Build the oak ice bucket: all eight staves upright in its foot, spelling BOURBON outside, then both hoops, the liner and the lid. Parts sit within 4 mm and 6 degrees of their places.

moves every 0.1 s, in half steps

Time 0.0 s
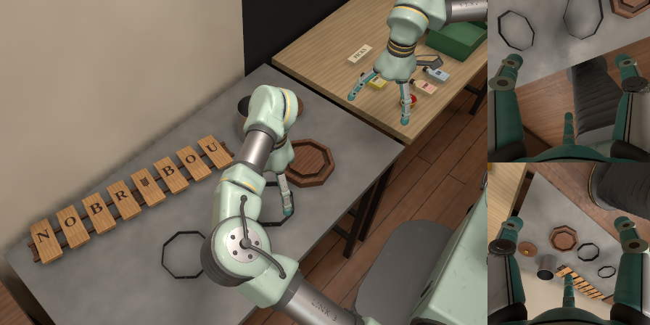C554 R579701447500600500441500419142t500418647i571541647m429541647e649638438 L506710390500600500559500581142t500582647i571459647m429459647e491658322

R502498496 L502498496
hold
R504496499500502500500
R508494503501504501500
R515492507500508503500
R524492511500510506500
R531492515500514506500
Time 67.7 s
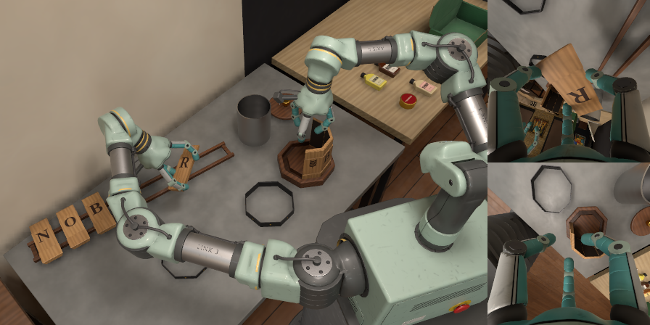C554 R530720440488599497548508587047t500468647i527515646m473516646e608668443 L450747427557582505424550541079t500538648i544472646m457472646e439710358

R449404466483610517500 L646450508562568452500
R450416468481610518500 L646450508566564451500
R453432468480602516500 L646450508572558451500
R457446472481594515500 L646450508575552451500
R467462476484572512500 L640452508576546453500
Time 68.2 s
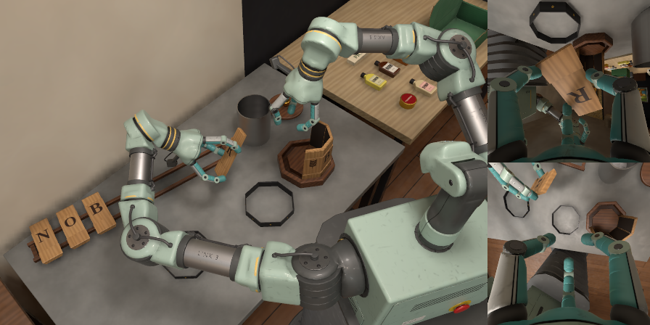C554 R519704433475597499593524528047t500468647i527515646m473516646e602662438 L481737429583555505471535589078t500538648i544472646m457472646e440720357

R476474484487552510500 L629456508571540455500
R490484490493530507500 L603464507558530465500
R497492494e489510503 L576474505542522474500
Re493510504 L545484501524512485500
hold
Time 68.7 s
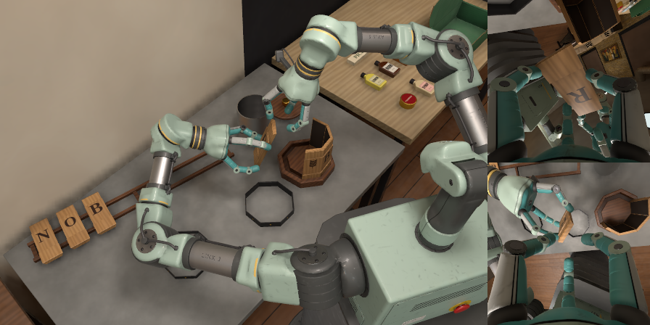C554 R515700431470595500595530503047t500468647i527515646m473516646e601662437 L501729430595533503497501600078t500538648i544472646m457472646e443729361

hold
R503498497
hold
R504500499t500503500i497499500m502499500
R496520498t500505500i496498500m503498500
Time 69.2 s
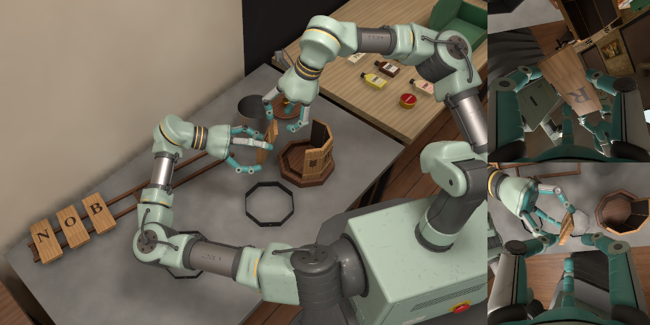C554 R515701431470595500595530504045t500470647i526515647m474516646e601662437 L502729430595531502497500600078t500538648i544472646m457472646e443730361

R487546498499502499500t500505500m503498500
R480562499t500505500i496497500m503498500
R480562499t500505500i496497500m503498500
R487540498t500505500i496498500m503498500
R496520496t500505500i496498500m503498500 L504496499
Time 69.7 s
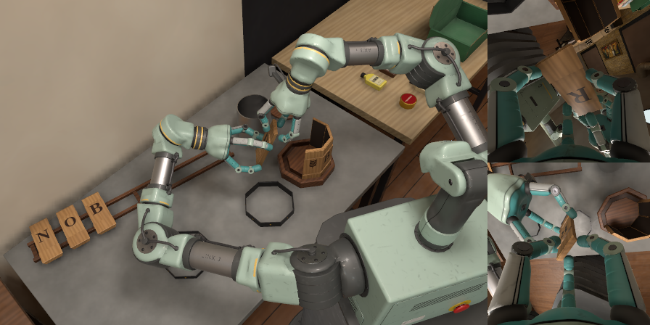C554 R511712432471596500596529503031t500478647i520512647m478513646e597669439 L501729430595531502497500600078t500538648i544472646m457472646e443730361

Rt500505500i496498500m503498500
Rt500505500i496498500m503498500
Rt500505500i496497500m503498500
Rt500505500i496497500m504498500
Rt500505500i496497500
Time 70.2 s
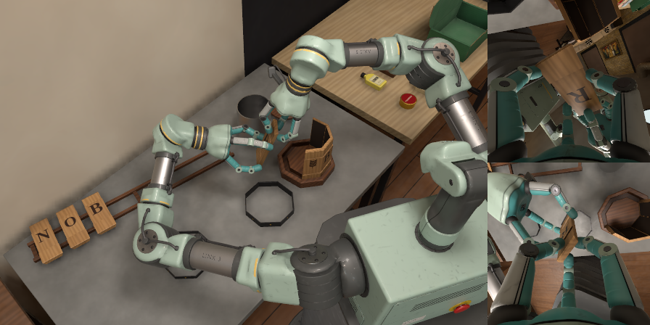C554 R511712431471596500596529503019t500485647i515508647m483510646e597669439 L502729430595531502497500600078t500538648i544472646m457472646e443730361

Rt500503500i495498500m504498500
Rt500499500i499500500
Rt500499499m504498500
Rm504498500
Rm504498500
Rm504497500
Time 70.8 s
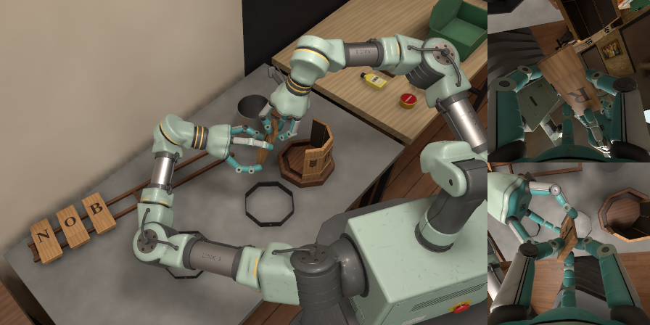C554 R511712431471596500596529503015t500484647i513508647m488508647e597669439 L502729430595531502497500600078t500538648i544472646m457472646e443730361

Rm504497500
Rm504497500
Rm505496500
Rm505496499
Ri499499500
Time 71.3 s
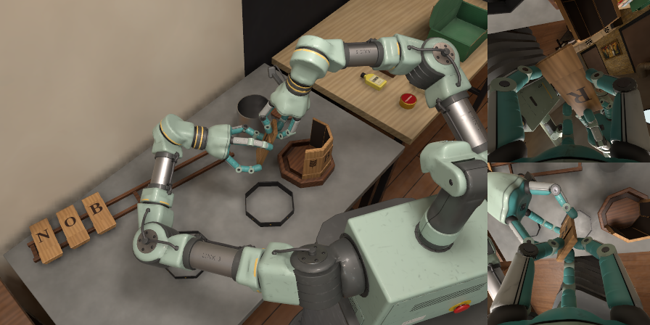C554 R511712431471596500596529503012t500483647i513508647m492506648e597669439 L502729430595531503497500600078t500538648i544472646m457472646e443730361

Rt500507497i492495496m508494494
Rt500514494i484490491m515490489
Rt500518490i479488486m520487484
Ri484490489m517487487
Rt500518491i484490489m517486487
Rt500517491i484490488
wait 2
L503496497t500495499i499503500m500502500
L503496494t500499500i500501500m500501500
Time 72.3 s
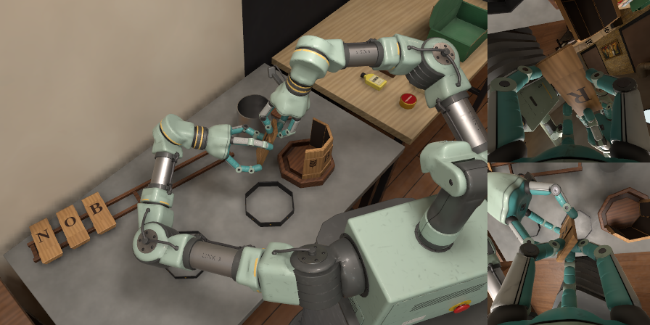C554 R511712431471596500596529503004t500486646i507505644m496505646e597669439 L502729430595531503497500600079t500538648i544472646m457472646e443730361

L503496492t500501500i501499500m499499500
Rm516485487 L503498492t500503500i503499500m497499500
L503498492t500503500i504498500m496498500
R506496500 L500496494t500509499i508497500m493497500
R523498501m519487485 L485490495t500518498i509497500m492497500
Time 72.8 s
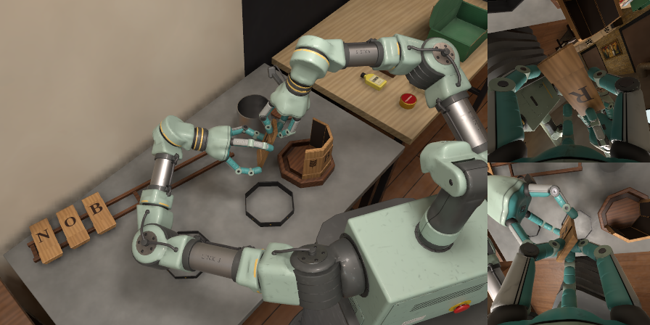C554 R511712431471596500596529503003t500486646i507505644m496505646e597669439 L502729429595531502497500600088t500544648i548469646m453470646e442730360

R542500507500504500500 L466486493500500503500i506499500m495499500
R559512533496526496500 L445486477499500523500t500507499i501502500m500502500
R563526567488552490500 L436492456499500548500t500499500i497503500m504503500
R558542602482582484500 L441504435498500579500i495504500m504503500
R548552623478598480500 L454516420497500599500
